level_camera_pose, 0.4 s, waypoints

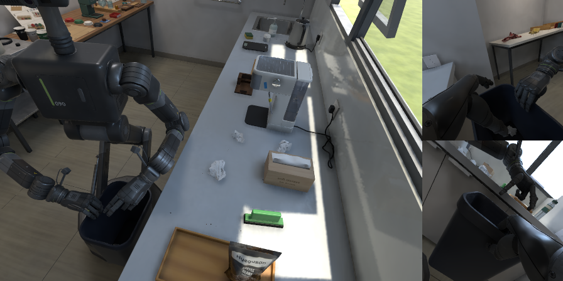R -406 901 507, 42 91 -6, 90 -42 -13, 0, tips 16 38 124, 21 54 125, 7 53 125, -13 54 119, -27 61 108. L -288 782 478, -52 85 -1, 39 25 89, 96, tips 15 11 123, 24 -104 125, 6 -104 125, -10 -40 66, -21 -39 59. Base. Camera 1583, 5 68 73, 100 -7 0
R398725377542591494590458487000t500500500i500500500m500500500r500500500l500500500 L428695369448585499539525589096t500500500i500500500m500500500r500500500l500500500 B500500500

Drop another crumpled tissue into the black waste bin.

R399725377543590494589456487000t502533483i499487495m499489494r500497499 L440679368447585497533524591096
